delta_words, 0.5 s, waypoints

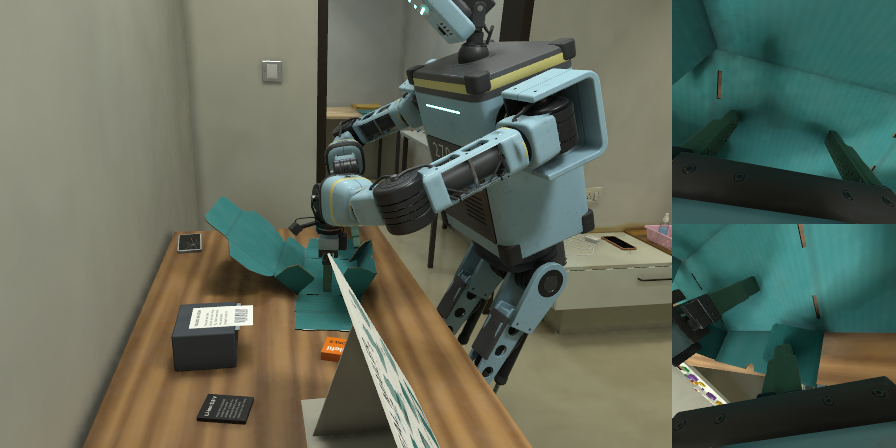R 67 492 1267, 15 83 -53, 10 52 85, 0. L -8 538 1155, 0 100 0, 0 0 100, 109. Base. Camera 1333, 1 33 95, 100 -2 0

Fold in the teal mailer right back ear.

R left 29 up 5 away 91 tipnear 3 tipleft 3 L down 6 tipaway 0 open 1
